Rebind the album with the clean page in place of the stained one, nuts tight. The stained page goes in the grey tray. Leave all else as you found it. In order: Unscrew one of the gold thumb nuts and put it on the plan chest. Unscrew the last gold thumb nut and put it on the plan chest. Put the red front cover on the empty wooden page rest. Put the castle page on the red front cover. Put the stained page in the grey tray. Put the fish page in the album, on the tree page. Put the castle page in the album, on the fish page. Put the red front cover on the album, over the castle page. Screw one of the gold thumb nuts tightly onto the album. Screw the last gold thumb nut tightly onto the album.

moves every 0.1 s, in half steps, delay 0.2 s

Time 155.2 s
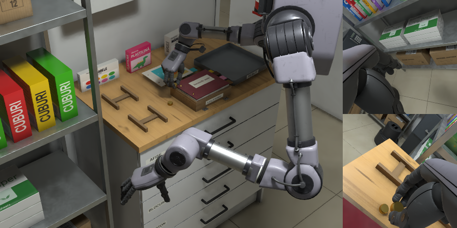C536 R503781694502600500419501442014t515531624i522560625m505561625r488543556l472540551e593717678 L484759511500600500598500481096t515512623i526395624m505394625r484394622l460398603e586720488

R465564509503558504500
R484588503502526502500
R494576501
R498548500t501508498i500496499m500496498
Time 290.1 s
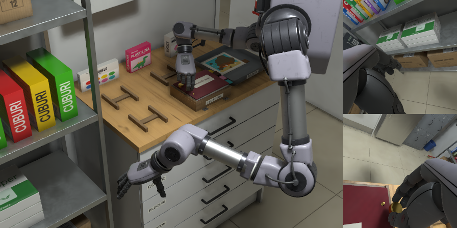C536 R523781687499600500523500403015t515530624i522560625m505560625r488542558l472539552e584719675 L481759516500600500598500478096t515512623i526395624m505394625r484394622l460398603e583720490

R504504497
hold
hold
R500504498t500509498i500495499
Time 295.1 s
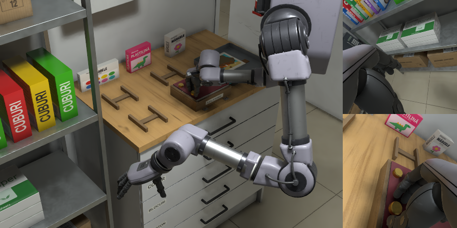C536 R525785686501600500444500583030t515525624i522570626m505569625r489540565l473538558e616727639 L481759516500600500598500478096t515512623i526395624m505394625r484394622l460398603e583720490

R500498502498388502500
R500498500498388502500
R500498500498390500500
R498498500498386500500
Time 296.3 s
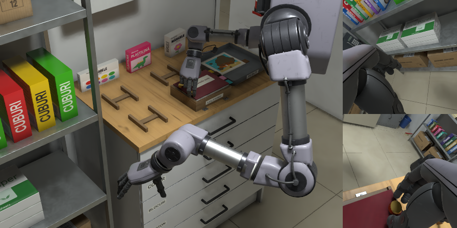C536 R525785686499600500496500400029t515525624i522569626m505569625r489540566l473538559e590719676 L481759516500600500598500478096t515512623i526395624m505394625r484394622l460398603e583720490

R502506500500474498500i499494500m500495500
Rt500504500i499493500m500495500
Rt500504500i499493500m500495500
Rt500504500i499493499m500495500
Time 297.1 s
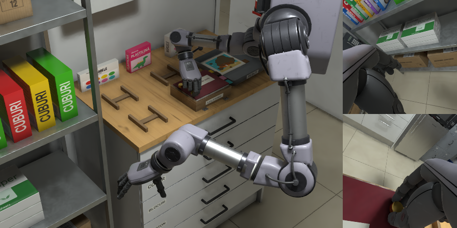C536 R525786686500600500534500406017t515529625i522561626m505561626r489540566l473538559e582720672 L481759516500600500598500478096t515512623i526395624m505394625r484394622l460398603e583720490

R500502500500610500500r500500497l500500497
R498500500498612502500m500495498r500500497
R498500500500612502500t502512497r500500497l500500498
R500500498500614502500r500500497l500500498
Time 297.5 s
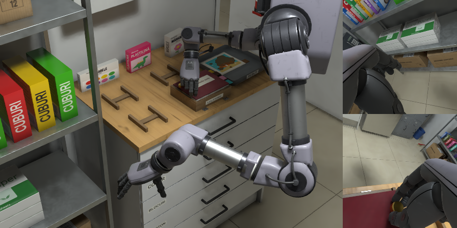C536 R525786686501600500472500404015t514531624i522560626m505561625r489540563l473538556e602717679 L481759516500600500598500478096t515512623i526395624m505394625r484394622l460398603e583720490

R500500500500612502500
R500500500500612502500r500501497l500501498
R498500500500610502500
R498500500502610502500
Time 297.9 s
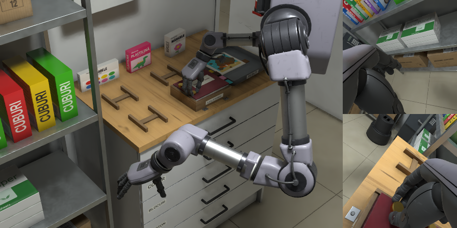C536 R525786686502600499410501457015t514531624i522560626m505561625r489540559l473538554e621717672 L481759516500600500598500478096t515512623i526395624m505394625r484394622l460398603e583720490

R500500500502610502500r500501498l500501498
R500500500502614502500
R500500500504612499500
R500500500504614499500
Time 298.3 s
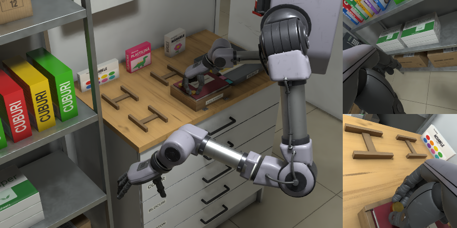C536 R525786686500600498407501537014t515531624i522559626m505561625r488542556l472539552e622724649 L481759516500600500598500478096t515512623i526395624m505394625r484394622l460398603e583720490

R500500500502612500500
R500500500502614500500
R500500502502612498500
R500500500502614498500
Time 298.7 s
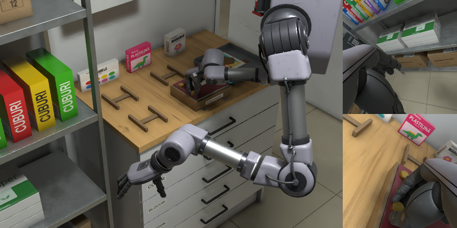C536 R524786686499600499456501590014t515531624i522559626m505561625r488542556l472539551e612728635 L481759516500600500598500478096t515512623i526395624m505394625r484394622l460398603e583720490

R500500500502612498500
R502500500500612498500
R502500500500612498500
R502500498499604496500t502508498i500495499m500495498r500501500l500501500
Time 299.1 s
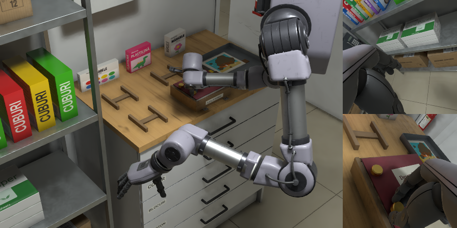C536 R524786686498600500537500593014t515531624i522559626m505562625r488542556l472539551e591729632 L481759516500600500598500478096t515512623i526395624m505394625r484394622l460398603e583720490

R502500498499568496500t501503499i500498499m500498499
R502498498t500499500i500501500m500501500r500499500l500499500
R502496498r500499500l500499500
R501494496498494498500m500501500
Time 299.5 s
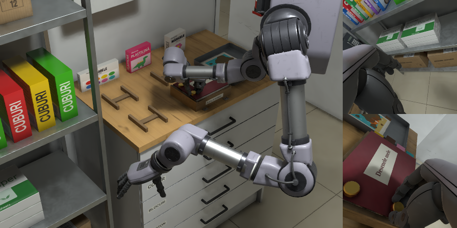C536 R524786687500600501588500547016t515530625i522560626m505562625r488543556l472540551e575727640 L481759516500600500598500478096t515512623i526395624m505394625r484394622l460398603e583720490

R502494498500454500500t500499500i500500499m500501500
R502498498500412500500t500497500i500502500m500503500
R502502498500394500500t500494500i501508500m500506500r500499503l500499502
R500500500500388500500i501509499m500505500r500499505l500499505
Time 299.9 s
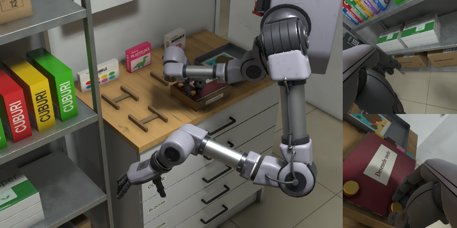C536 R524785686500600500575500566019t515529625i522562626m505564626r488542556l472539551e582728635 L481759516500600500598500478096t515512623i526395624m505394625r484394622l460398603e583720490

R500500502500388502500t500498500i501505499r500498506l500498505
R502500500500388502500i500501500r500499506l500499505
R502498500502390502500r500500505
R500498500500390502500i500499500l500500502
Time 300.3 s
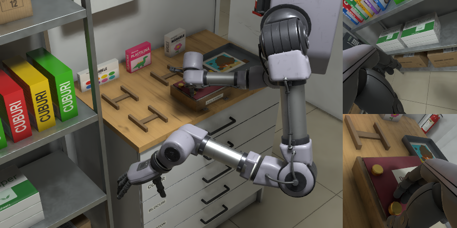C536 R524785686500600499512501599030t515524625i523570625m505569626r489540561l473538556e597729631 L481759516500600500598500478096t515512623i526395624m505394625r484394622l460398603e583720490

R500500502500388502500
R500498502500386502500l500500501
R500498500498388502500
R498498500498388502500
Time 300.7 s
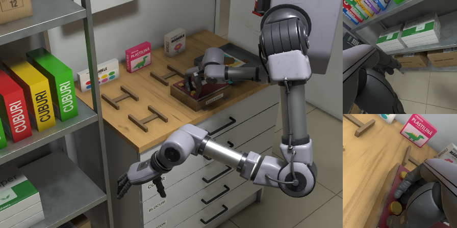C536 R525785686501600500428501569030t515524625i522569625m505569626r489540566l473537559e619726643 L481759516500600500598500478096t515512623i526395624m505394625r484394622l460398603e583720490

R498498502498388502500
R500498502498388500500
R500498502498388500500
R498498500498390500500
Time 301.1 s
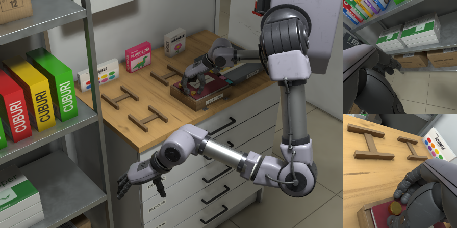C536 R525785686501600500400501493030t515524625i522569625m505569626r489540566l473537559e623718668 L481759516500600500598500478096t515512623i526395624m505394625r484394622l460398603e583720490

R498498500496388501500
R498496500496386501500
R498496500498388500500
R500498498498388498500
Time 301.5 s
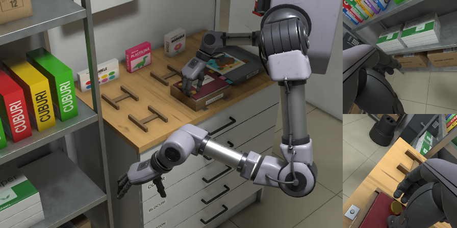C536 R525785686500600501438501422030t515524625i522569625m505569626r489540566l473537559e608716680 L481759516500600500598500478096t515512623i526395624m505394625r484394622l460398603e583720490

R498498500498386498500
R498498500500394498500t500503500i500499500m500498500
R500502498500434498500t500506500i500496500m500494500
R502508500t500506500i500496500
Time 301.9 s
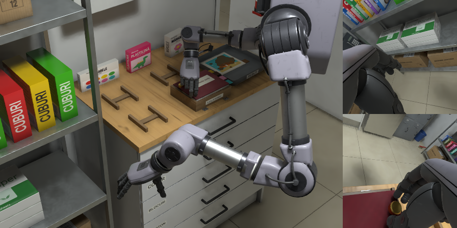C536 R525785686499600500516500401030t515524625i522569625m505569626r489540566l473537559e584720673 L481759516500600500598500478096t515512623i526395624m505394625r484394622l460398603e583720490

R505506503502496498500t500505500i500496500m500494500
Rt500505500i500495500m500494500
Rt500505499m500499499
Rt500501499i500495500m500500499
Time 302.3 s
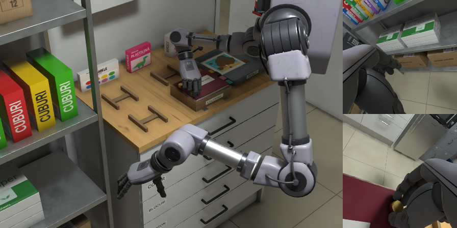C536 R525786686500600500535500406018t515531625i522564625m505563626r489540566l473537559e581720671 L481759516500600500598500478096t515512623i526395624m505394625r484394622l460398603e583720490

R500502500500508500500t501505499i500499500m500496499
R500502500500546500500t501509498i500498499m500493499r500500499l500500499
R500502500500588500500t502513497i500496498m500493498r500500497l500500497
R502502500500606500500t501514496i500494498
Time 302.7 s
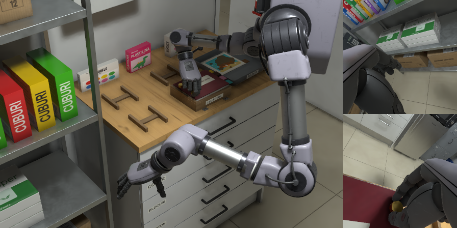C536 R525786686500600500528500404016t515531625i522562626m505561626r489540566l473537559e585720673 L481759516500600500598500478096t515512623i526395624m505394625r484394622l460398603e583720490

R502502498498610500500m500494497r500500497l500500497
R502502498498612502500t502513496r500500497l500500498
R500502498500612502500l500500498
R500502498500612502500r500500497l500500498
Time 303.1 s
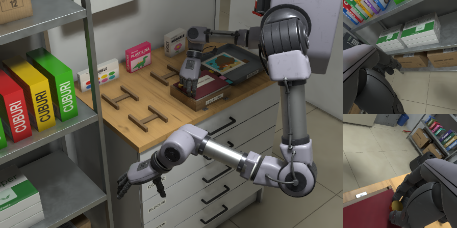C536 R525786686501600500452501412014t514532625i522562625m505561626r489540562l473537556e608717679 L481759516500600500598500478096t515512623i526395624m505394625r484394622l460398603e583720490

R500502498498614502500
R498502498501612504500r500501497l500501498
R498502498502612502500
R498500498500612502500
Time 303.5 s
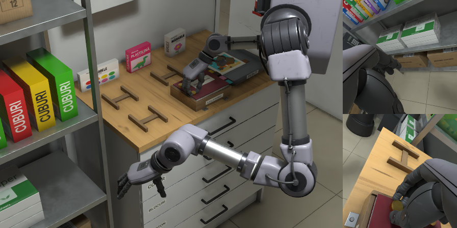C536 R525786686501600499403501476014t514532624i522562625m505561625r489540559l473537553e623719667 L481759516500600500598500478096t515512623i526395624m505394625r484394622l460398603e583720490

R498500498502614502500r500501499l500501499
R498500498502614502500
R496500499502612502500
R496500501502612500500
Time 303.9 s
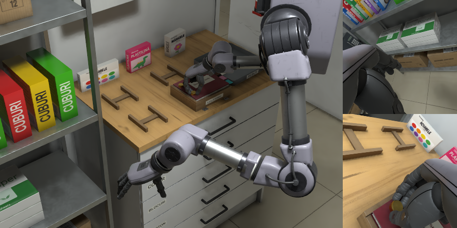C536 R525786686501600499412501547014t514532624i522562625m505561625r488542557l473538552e622724648 L481759516500600500598500478096t515512623i526395624m505394625r484394622l460398603e583720490

R496500501502614500500r500501499l500501499
R498500502502614500500
R498500502502612498500
R498500502502612498500
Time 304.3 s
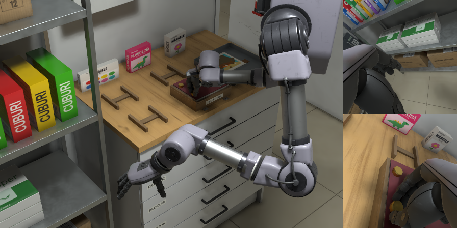C536 R525786686499600499486501599014t514532624i522562625m505561625r488543556l472540551e602729631 L481759516500600500598500478096t515512623i526395624m505394625r484394622l460398603e583720490

R498500502502610498500
R500500502502612498500
R500500502500604498500t502509498i500496499m500495499
R500500500500568498500t501503499i500499499m500498499
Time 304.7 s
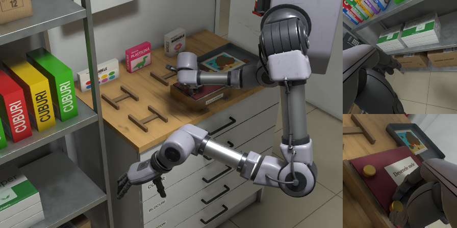C536 R524786686499600500563501578014t514532624i522562625m505561625r488543555l472540551e581728636 L481759516500600500598500478096t515512623i526395624m505394625r484394622l460398603e583720490

Rt500499500i500501500m500501500
R502496500
R502492500500494500500i500501500m500501500
R502494500500454500500t500499500i500501500m500501500
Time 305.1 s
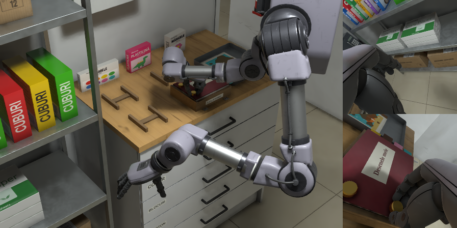C536 R524786686500600501588500547017t514530625i522563625m505562625r488543555l472540551e575727640 L481759516500600500598500478096t515512623i526395624m505394625r484394622l460398603e583720490

R502500498500412500500t500498500i500503500m500503500
R502502498500392500500t500494500i501506500m500507500r500499503l500499502
R500500500500388500500t501495500i500504500m500506500r500497506l501498505
R500498502502388500500m500503500r500498507l501498506
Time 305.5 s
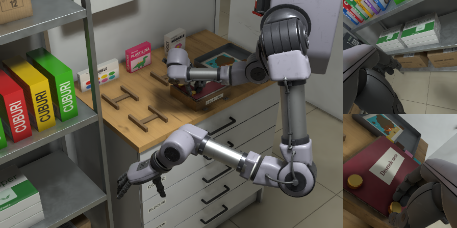C536 R525785686500600500560500580021t514528625i522565625m505564625r488543555l472540551e587729633 L481759516500600500598500478096t515512623i526395624m505394625r484394622l460398603e583720490

R502500500500388502500t501499500r500499506l500499505
R502500500500386502500r500500504l500500504
R500500502500388502500r500500503
R500498500500390502500
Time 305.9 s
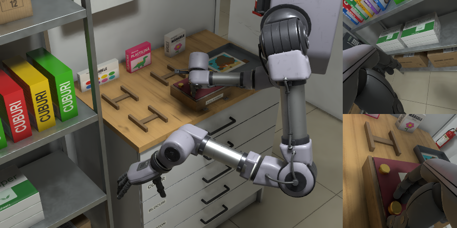C536 R525785686501600499482501598029t515524625i522569625m505569625r489540564l473538557e608728633 L481759516500600500598500478096t515512623i526395624m505394625r484394622l460398603e583720490

R500498500500386502500
R500498500498390502500
R498498502498390502500
R498498502498388502500
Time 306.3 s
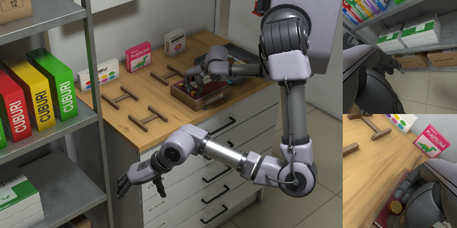C536 R525785686501600500415501553029t515524625i522569625m505569625r489540566l473538559e622724649 L481759516500600500598500478096t515512623i526395624m505394625r484394622l460398603e583720490

R500498500498390500500
R500498500496388501500
R498498500496388501500
R498496500498388500500
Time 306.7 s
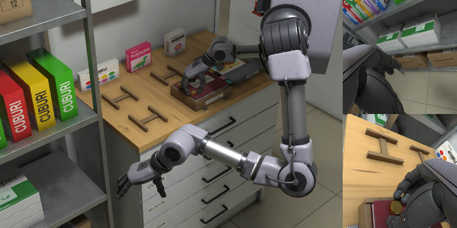C536 R525785686501600501404501473029t515524625i522569625m505569625r489540566l473538559e621717673 L481759516500600500598500478096t515512623i526395624m505394625r484394622l460398603e583720490

R498496498498386500500
R498498500496388499500
R498498500498388498500
R498498500498388498500
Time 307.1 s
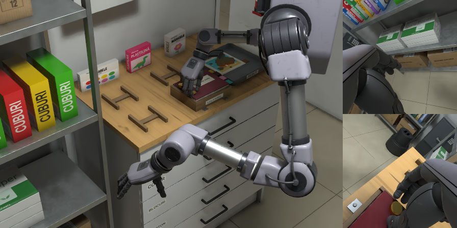C536 R525785686500600501447501415029t515524625i522569625m505569625r489540566l473538559e608716680 L481759516500600500598500478096t515512623i526395624m505394625r484394622l460398603e583720490

R500498498500394498500t500503500i500499500m500498500
R500502498500434498500t500506500i500496500m500495500
R502506500t500506500m500495500
Rt500506500i500496500m500495500
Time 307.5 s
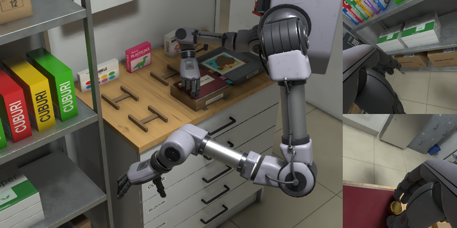C536 R524785686499600500530500405027t515526625i522568625m505568625r489540566l473538559e582720672 L481759516500600500598500478096t515512623i526395624m505394625r484394622l460398603e583720490

Rt500500499i500496500m500495500
R500502498i500496500m500495500
Ri500495500m500499499
R500500500500506500500i500495500
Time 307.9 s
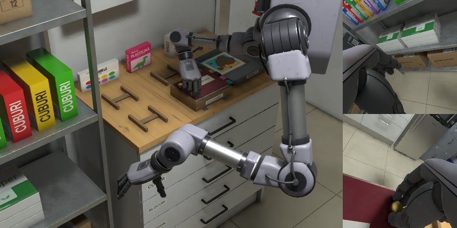C536 R525786686500600500534500406018t515529625i522563625m505562626r489540566l473538559e581720671 L481759516500600500598500478096t515512623i526395624m505394625r484394622l460398603e583720490

R500502500500544500500t500502500i500500499m500498500
R498502500500588500500t501507499i500498499m500496499r500500499l500500499
R500502502500610500500t501511498i500497499m500494499r500500497l500500497
R502500500500612500500t502511497i500494498m500494497
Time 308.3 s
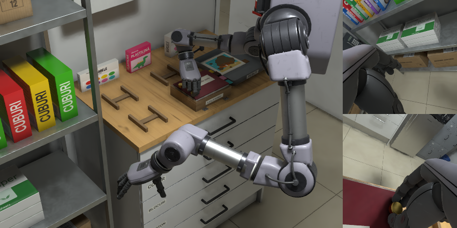C536 R525786686500600500513500401017t514528624i522561625m505560625r489540566l473538559e590719675 L481759516500600500598500478096t515512623i526395624m505394625r484394622l460398603e583720490

R502500500500612502500i499494498m500493497r500500497l500500498
R500502500498614502500r500500497l500500498
R500500498498614502500m500494498l500500498
R500500498500612502500r500500497l500500498
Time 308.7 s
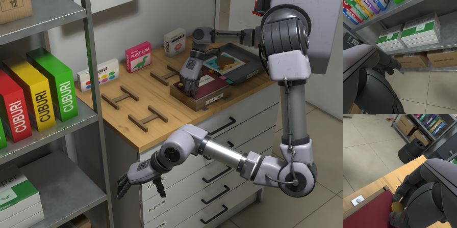C536 R525786686501600500436501423014t515530624i522560625m505560625r489541562l473538556e613716679 L481759516500600500598500478096t515512623i526395624m505394625r484394622l460398603e583720490

R500500498502610502500
R500500498502614502500r500501497l500501498
R500500498502612502500
R500500498502612502500
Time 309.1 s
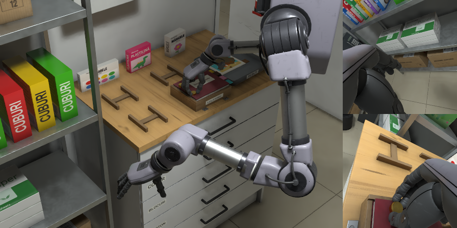C536 R525786686501600499401501487014t515530624i522560625m505559625r489541559l473538554e623719667 L481759516500600500598500478096t515512623i526395624m505394625r484394622l460398603e583720490

R500500500502610500500r500501499l500501498
R500500500502610500500
R498500498502612500500
R498500498502612500500
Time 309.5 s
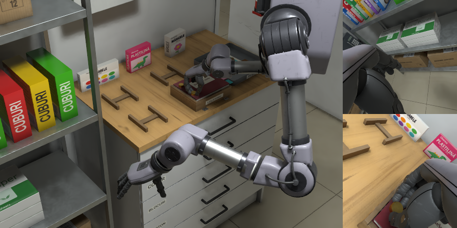C536 R525786686500600499430501572014t515530624i522560625m505559625r488542557l472539551e616727638 L481759516500600500598500478096t515512623i526395624m505394625r484394622l460398603e583720490

R498500498502614498500
R500500500502614498500
R500500500500612498500
R498500500500612498500
